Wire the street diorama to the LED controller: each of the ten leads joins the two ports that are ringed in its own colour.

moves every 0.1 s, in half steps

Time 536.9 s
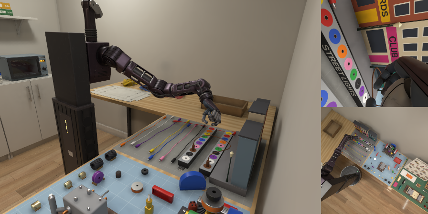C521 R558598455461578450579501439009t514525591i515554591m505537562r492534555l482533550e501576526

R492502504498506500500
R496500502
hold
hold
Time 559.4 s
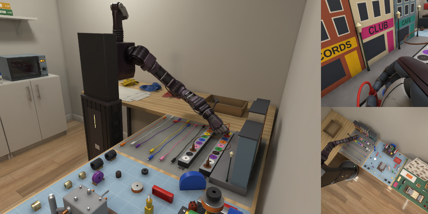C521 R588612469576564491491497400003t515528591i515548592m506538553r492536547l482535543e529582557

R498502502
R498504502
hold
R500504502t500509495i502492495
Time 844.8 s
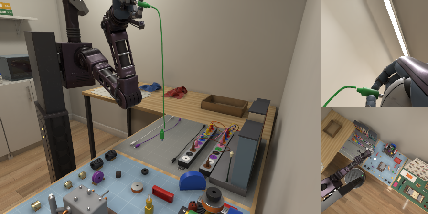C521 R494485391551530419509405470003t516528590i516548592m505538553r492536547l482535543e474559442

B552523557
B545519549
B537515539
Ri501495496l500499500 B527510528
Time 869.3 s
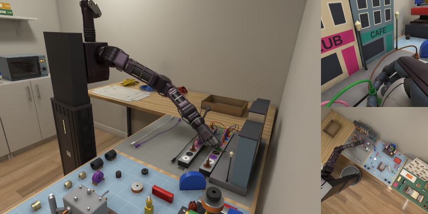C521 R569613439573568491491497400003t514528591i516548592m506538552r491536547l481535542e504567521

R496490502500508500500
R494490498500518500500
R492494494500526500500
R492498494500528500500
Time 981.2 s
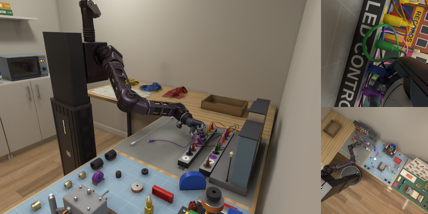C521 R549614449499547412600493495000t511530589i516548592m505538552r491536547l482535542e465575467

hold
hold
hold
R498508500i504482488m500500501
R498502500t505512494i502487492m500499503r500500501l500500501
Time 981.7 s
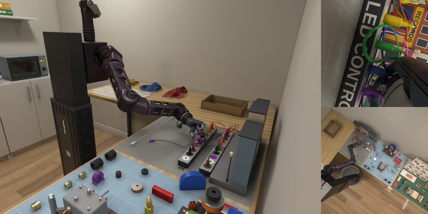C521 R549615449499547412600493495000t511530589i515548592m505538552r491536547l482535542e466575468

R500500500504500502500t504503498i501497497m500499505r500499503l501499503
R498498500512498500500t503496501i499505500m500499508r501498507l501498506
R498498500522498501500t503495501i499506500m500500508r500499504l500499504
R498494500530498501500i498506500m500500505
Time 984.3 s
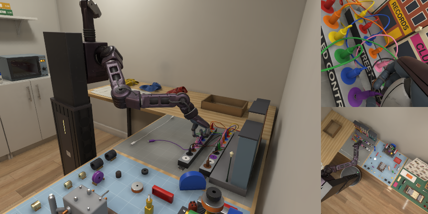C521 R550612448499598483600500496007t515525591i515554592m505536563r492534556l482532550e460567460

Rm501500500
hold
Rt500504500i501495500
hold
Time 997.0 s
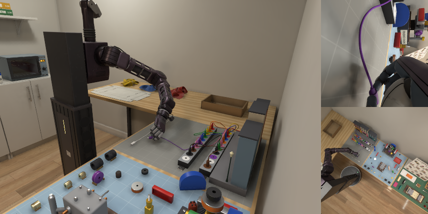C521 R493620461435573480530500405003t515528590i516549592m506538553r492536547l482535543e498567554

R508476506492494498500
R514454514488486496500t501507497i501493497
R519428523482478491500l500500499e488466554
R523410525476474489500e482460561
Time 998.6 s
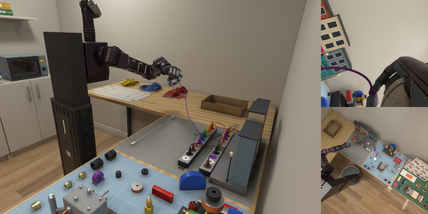C521 R521556471501567426565444450003t515528591i515548592m506538553r492536547l482535542e485561576

R550534442534494493500
R544546441538500495500
R540548445540504495500
R536546447538506493500
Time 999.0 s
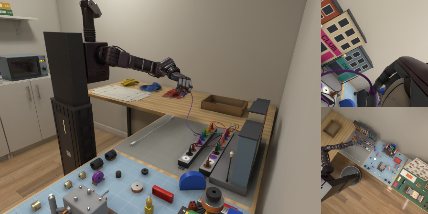C521 R531566459503585447563457435003t515528591i515548592m506538553r492536547l482535542e499554562

R534544447536506489500
R532538447536508485500
R528534451535512483500
R523528455531514481500
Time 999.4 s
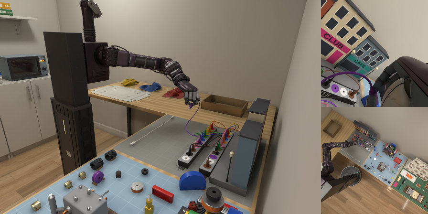C521 R538574449510595470554469421003t515528591i515548592m506538553r492536547l482535542e508544547

R521526457529514479500
R521524457527514477500
R519522459525516477500
R517522459525516475500
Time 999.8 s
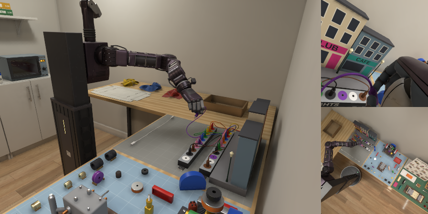C521 R543580440524596487540478411003t515528591i515548592m506538553r492536547l482535542e512538533

R517520461523516475500t501514492i503487492r500501500
R517520463521518473500t501512494i502489494l500501500
R517522465519518473500t500507496i501493496m500500499
R517522467517518473500i501493496
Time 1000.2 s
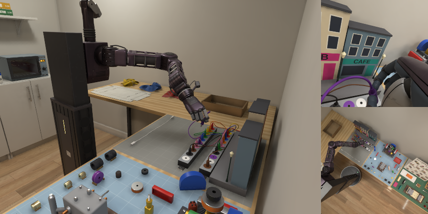C521 R548585432541591497524486404003t514528590i516548592m506538552r492536547l481535542e512536521

R517524469517520471500
R519528473515520470500
R521534477513520470500
R523538481511520468500
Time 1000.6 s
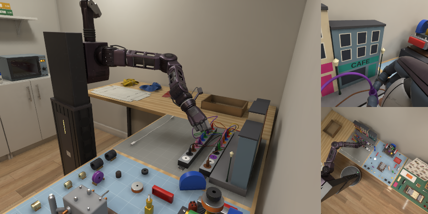C521 R553591426560580499508493401003t514528590i516548592m506538552r492536547l481536542e511537512

R524540485509520468500t501508497i501492496m500500501
R522536491505518474500i501493496
R514526494503514482500t502509496i502492495
R508514498502508488500t502508496i502493496
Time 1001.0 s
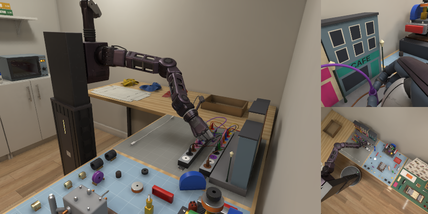C521 R558598423573568494495497400002t514528590i517548592m506538553r492536547l481536542e510542509

Ri501493496
R498500502t501507497
hold
hold
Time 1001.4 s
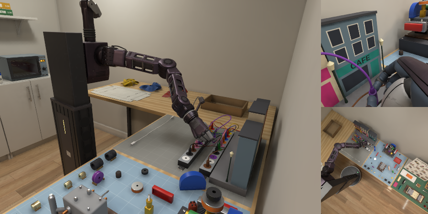C521 R558598423574567494495498400003t515528590i516548592m506538553r492536547l481536542e510543508

hold
hold
hold
hold
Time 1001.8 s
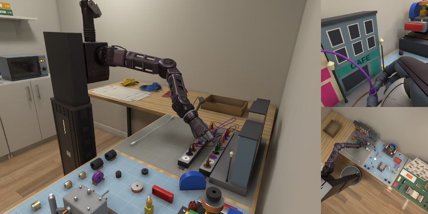C521 R558598423574568494495498400003t515528591i516548592m506538553r492536547l481536542e510543508

hold
hold
hold
hold
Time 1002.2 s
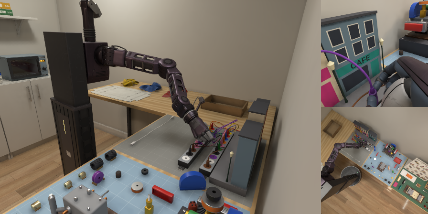C521 R558598423574568494495498400003t515528591i516548592m506538553r492536547l481536542e510543508

hold
hold
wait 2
Re498516504
Re496536512
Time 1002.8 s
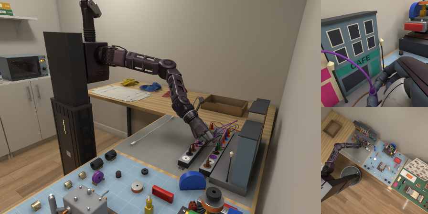C521 R558598423574567494495498400003t515528591i516548592m506538553r492536547l481536542e510544509

Re494548514
Re490554514
Re486556512
Re484556507
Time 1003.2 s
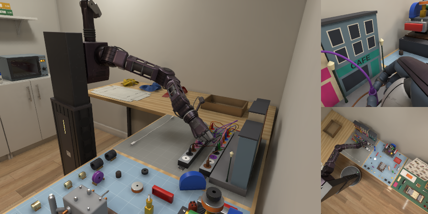C521 R558598423573568494495498400003t515528591i516548592m506538553r492536547l481536542e508555512

Re482552503
hold
hold
hold
R500504500
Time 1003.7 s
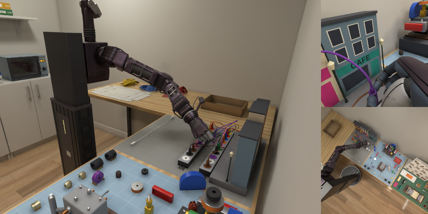C521 R558598424573568494495498400003t515528591i516548592m506538553r492536547l481536542e506562513

R500512500
R500526500
R502536502500500498500
R504540502
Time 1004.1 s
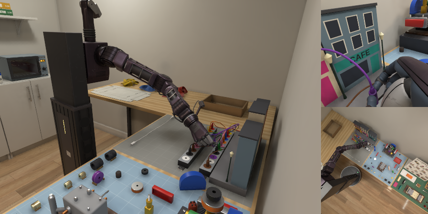C521 R558604423574567494495498400003t515528591i516548592m506538553r492536547l481536542e504564512

R504538502502500498500
R502530502
R500518500
R498508502
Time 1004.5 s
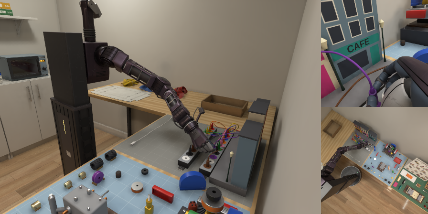C521 R559610423574567495495499400003t515528591i516548592m506538553r492536547l481536542e502567510

R498502502
hold
hold
R500502502
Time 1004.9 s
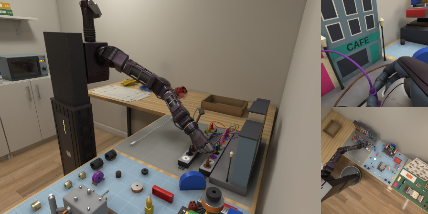C521 R559611423574567495495499400003t515528591i516548592m506538553r492536547l481536542e502568509

R500506502
R500506502
R500506504
R498504504
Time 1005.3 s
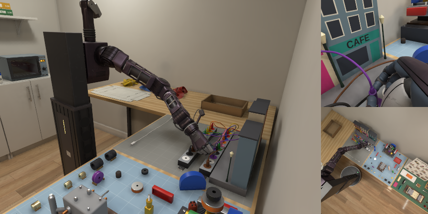C521 R560613423574567495495499400003t515528591i516548592m506538553r492536547l481536542e502568509

hold
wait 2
R500498500
hold
R498500500
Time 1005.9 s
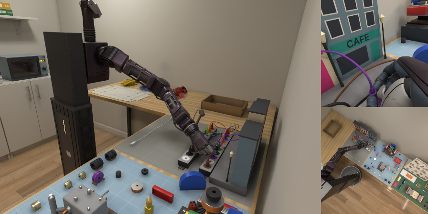C521 R560613423574567495495499400003t515528591i516548592m506538553r492536547l481536542e502568509

R498502502
hold
R498502504
R500504504
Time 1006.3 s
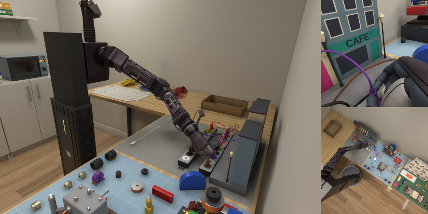C521 R560613423574567495495499400003t515528591i516548592m506538553r492536547l481536542e501569509

R500504504i501492496
Rt501509495i502491495
Rt501511495i502490494
R500502502t501512494i502488493
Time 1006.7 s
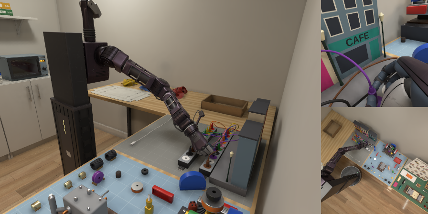C521 R560614423574567495495499400003t515528590i517548592m506538553r492536547l481536542e501569509

Rt501514493i501487492
Rt501515492i501486491
hold
hold
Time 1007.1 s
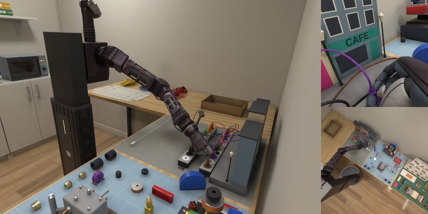C521 R560614423574567495495499400002t516528591i516548592m506538553r492536547l481536542e501569508

hold
hold
R500504502
R500506502t500516491i502485490
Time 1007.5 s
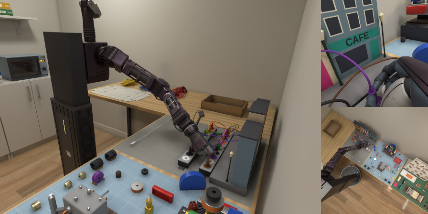C521 R559614423574567495495499400002t516528590i516548592m506538553r492536547l481536542e501569508

R500508504
R502510504
Rt501516491
hold
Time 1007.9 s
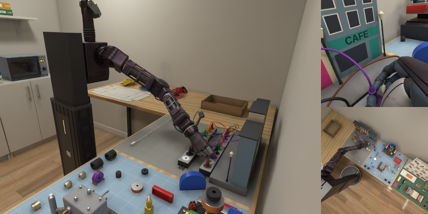C521 R560615423574567495494498400002t515528590i516548592m506538553r492536547l481536542e501570508

hold
hold
hold
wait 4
R500504504
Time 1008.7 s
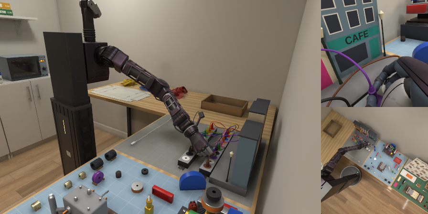C521 R560615423574567495494498400002t515528590i516548592m506538553r492536547l481536542e501570508

hold
R500506504
hold
R500506504
hold
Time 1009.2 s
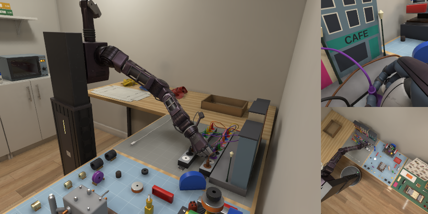C521 R560615423574567495494498400002t516528590i516548592m506538553r492536547l481536542e501570508

hold
hold
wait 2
R500502504t500509496i501491495
R500500504t500501500i500499500
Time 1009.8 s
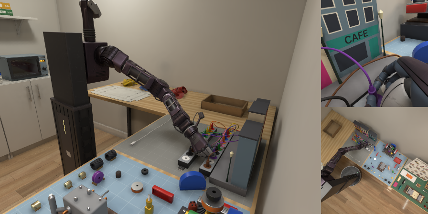C521 R559615423574567495494498400002t516528590i516548592m506538553r492536547l481536542e501570508

R500498504500500506500t500498500i500502500
R500496504502498514500t500496500i500504500
R500494502501496524500t500496500
R500490500501494532500
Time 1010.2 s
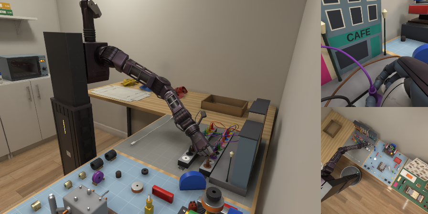C521 R560615423568574496496499400007t516525590i516552592m506538553r492536547l481536542e503565507

R498486500501494536500t499500500i500502500m500499504r500500502l500499501
R498486502503494538500i499502500m500498506r500498505l501498503
R500486502501494538500m500499506r500497504l501498505
R500486500499494538500m500500505r500498505l500499503
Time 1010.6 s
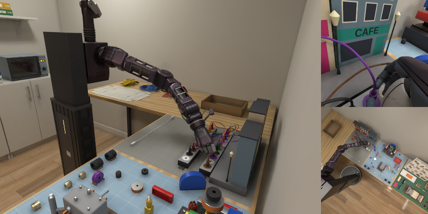C521 R559613423546589500501500400008t515525590i515554592m506536558r492535551l482534545e506556503

R498488500499494540500m500500504r500500503
R496490502499494538500r500501503l500500501
R496492502499496530500r500500502
R498494502499498518500
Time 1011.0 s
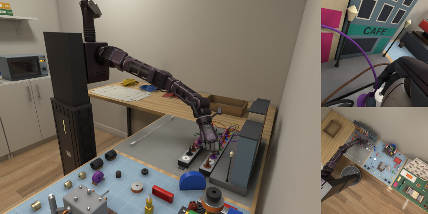C521 R559612423521598501504500400008t515525590i515554592m506536562r492534555l482533547e504555497

R498496502500498508500l500500501
Rl500500501
Rl501499502
R496498504500500500500
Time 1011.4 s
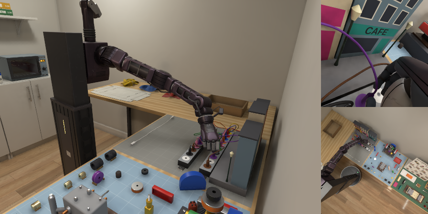C521 R559611423518598501505500400008t515525590i515554592m506536562r492534555l482533549e503555495

Rl500500501
R498498504t500504500i501495500
R500496506
R500496506i501495500
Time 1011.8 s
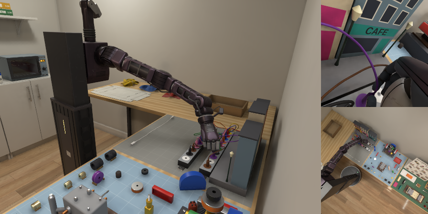C521 R559611423517598501505500400003t515528590i515551592m506536562r492534555l482533550e503555495

R500498506t500502500i501495500
Ri500495500
Rt499502500i500495499
Rt499503500i500495499
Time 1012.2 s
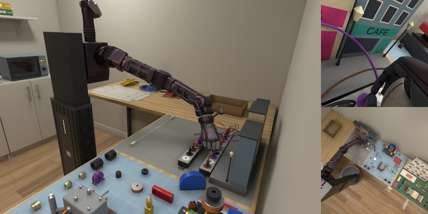C521 R559611424517598501505500400000t515529591i516546592m506536562r492534555l482533550e503555495

Rt500501500i500498499
Rt501504498i501495497m500501499r500500499l501500499
Rt501508496i502492495m500500497r500500497l501500498
Ri502491495
R496498504m500500497l500500498
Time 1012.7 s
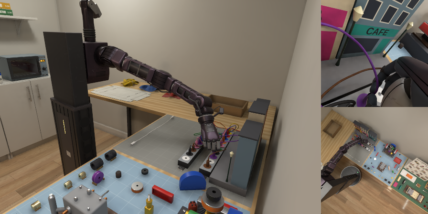C521 R559611424517598501505500400000t515530591i518545592m506536560r492534553l482533548e503555495

R496498506m500500497r500500498l500500498
Rt501508496r500500498
Rt501506497i501493496m500500497r500500498l501501498
Rt501507496r500500498
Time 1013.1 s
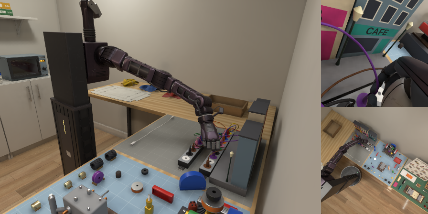C521 R559611424517598501505500400000t515530591i517545592m506536557r492534551l482533546e503555496

Rm500500497r500500498l500500498
Ri499493495r500500498l500500498
R496500502m500501498
R494504502t501508496i499492495r499501499l500501499
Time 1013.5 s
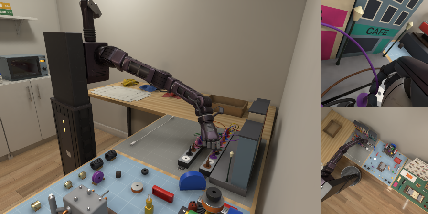C521 R559611424517598501505500400000t514530591i518544592m506536554r492534549l482534544e503555496

R494510500
R496518502
R500526502r500501499
R500530504
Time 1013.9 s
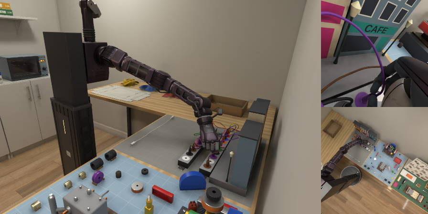C521 R558612423518598500505499400000t514529590i517545591m506537553r491535548l482534543e502556494

R502530506
hold
R502528508
hold
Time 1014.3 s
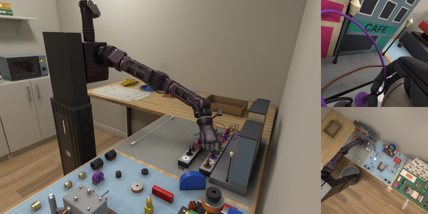C521 R558613423518598500505499400000t514528589i517545590m506537553r492535547l482535543e501556492

hold
R500516506t501509499i500493498r500501500
R498504506t501504500i500498500m500499504r500500501l500500501
R500498506t501499501i499506501m500500505r500499505l500499505
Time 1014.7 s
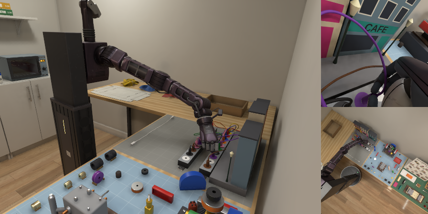C521 R558613423518598501505500400000t514528589i516545591m506537554r492536548l482535543e502556494

R500496506t501497501i499509501m500498507l500499504
R500492506t500496501i498510501m500500506
R500490506t500495502i498506501r500500502l500500501
Rt500498501i499501500r500500502l500500501
